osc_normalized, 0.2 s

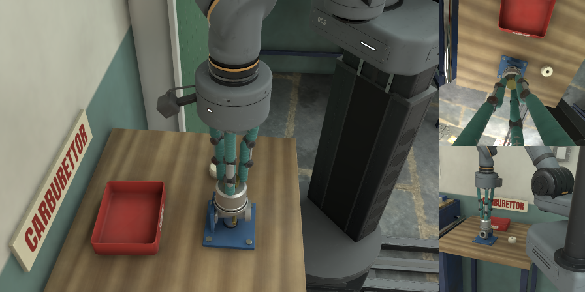R 546 191 129, 0 0 -100, 33 -94 0, 24. Base. Camera 808 556 619, -40 -61 -68, -83 55 0

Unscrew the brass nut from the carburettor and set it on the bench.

[-0.001, 0.004, 0.000, 0.002, -0.002, 0.318, 0.99, 0.000, 0.000, 0.000]
